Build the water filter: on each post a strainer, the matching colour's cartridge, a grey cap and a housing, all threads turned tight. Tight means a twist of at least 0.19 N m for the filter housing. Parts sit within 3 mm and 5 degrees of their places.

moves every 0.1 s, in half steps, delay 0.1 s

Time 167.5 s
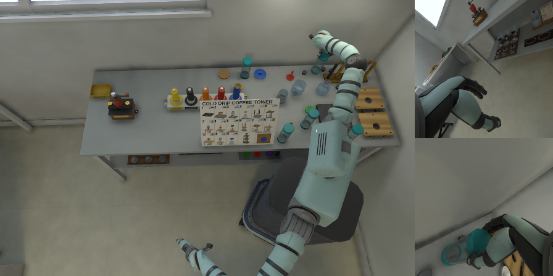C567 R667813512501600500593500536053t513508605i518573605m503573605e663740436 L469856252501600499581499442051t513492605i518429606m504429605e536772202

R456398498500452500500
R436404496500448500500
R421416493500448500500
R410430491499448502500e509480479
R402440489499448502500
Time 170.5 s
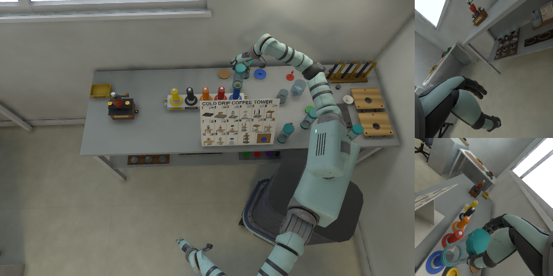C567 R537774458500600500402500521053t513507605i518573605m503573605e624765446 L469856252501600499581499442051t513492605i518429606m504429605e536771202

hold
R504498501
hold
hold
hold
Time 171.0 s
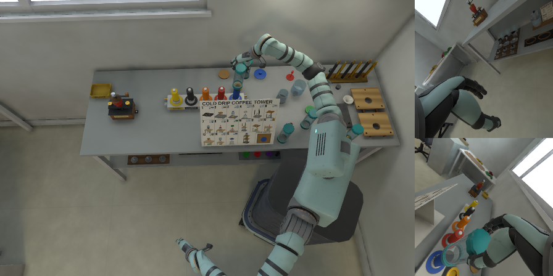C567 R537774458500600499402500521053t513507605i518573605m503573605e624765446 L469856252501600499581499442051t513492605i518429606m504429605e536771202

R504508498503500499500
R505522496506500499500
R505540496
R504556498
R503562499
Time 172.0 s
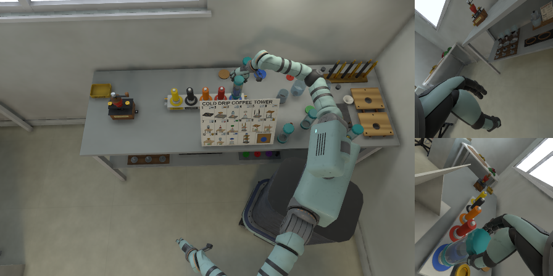C567 R538800458501600502402500521053t513507605i518573605m503573605e630778445 L468856252501600499581499442051t513492605i518429606m504429605e536771202

R503528499
R503516499
R503510499
R501510498
R501510498
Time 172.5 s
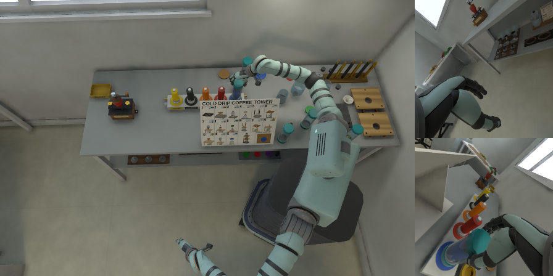C567 R538807458500600502402500521053t513507605i518573605m503573605e631782445 L469856252501600499581499442051t513492605i518429606m504429605e536771202

R503510499
hold
Rt500512499i499489500m501492500
hold
hold
R503500499500522500500
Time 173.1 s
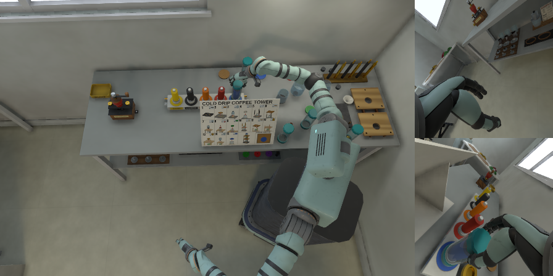C567 R538809458500600502402500521053t513509605i518574605m503575605e631783444 L468856252501600499581499442051t513492605i518429606m504429605e536771202

R503500499500548500500
R503500499500568500500
R501500498500580500500e468498498
R501500498500586500500
R500500500500590500500
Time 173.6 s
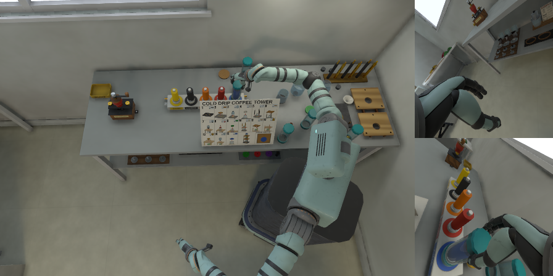C567 R537809457501600501423500563053t512509605i518574606m504575606e628781444 L468856252501600499581499442051t513492605i518429606m504429605e536771202

R500500500500590500500
R502500501500586500500t501510499i499492500m500494499
R502500501501572498500t500503500i500497500m500498500
R501500498501556498500t499500500i500501500m500501500
R503500499502532501500t500499500i500502500m500502500
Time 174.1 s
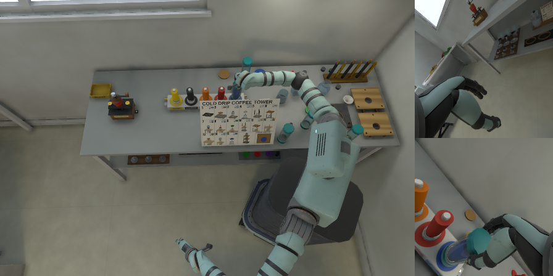C567 R537809458502600500496500600054t512508604i518574606m504575605e612779442 L468856252501600499581499442051t513492605i518429606m504429605e536771202

Rt500498500i500502500m500502500
R503496499500502500500t501497500i500502500m500502500
Rt500494500i500505500m500504500
Rt501494500i499504500m500502500
R503498499500496500500i499501500
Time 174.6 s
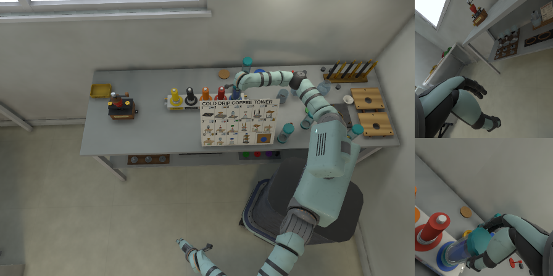C567 R537809458502600500506500600063t512503605i519579606m504579605e609777442 L469856252501600499581499442051t513492605i518429606m504429605e536771202

R504498501502476501500m500499500
R507498500504450505500
R509498501504426505500i500499500
R509498501503410502500
R506498502502404501500
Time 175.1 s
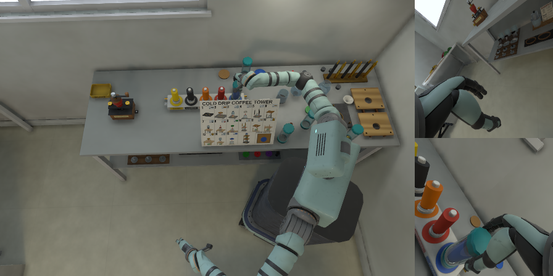C567 R537810458499600503462497592066t513500604i518579606m504579605e618781443 L469856252501600499581499442051t513492605i518429606m504429605e536771202

R504498501499402502500
R503496502499400502500
R503496502499402502500e524512499
R503498502499402502500
R502498504499402502500
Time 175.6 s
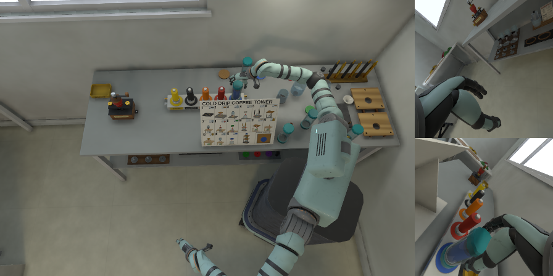C567 R538810458497600501403497523066t513500604i518579606m504579605e633782445 L469856252501600499581499442051t513492605i518429606m504429605e536771202

R502496504500402500500
R502496501500402500500
R500496500501402498500
R500496500504404498500t500503500i500498500m500497500
R501496498504418498500t500505500i500492500m500495500
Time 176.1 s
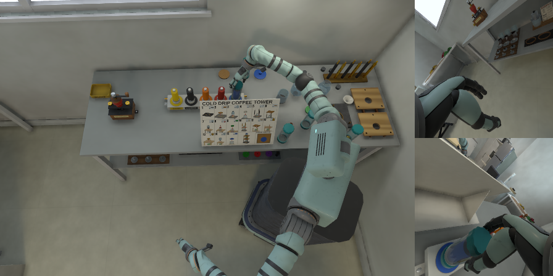C567 R538810459498600498424497435066t513500604i518579606m504578605e619783443 L469856252501600499581499442051t513492605i518429606m504429605e536771202

R501496498505438496500t500505500i500496500m500495500
R503496499505466496500t500505500i500501500m500495500
R504496501503488499500t500505500m500501500
Rt500501500i500499500m500499500
Rt500506500i500494500m500497499
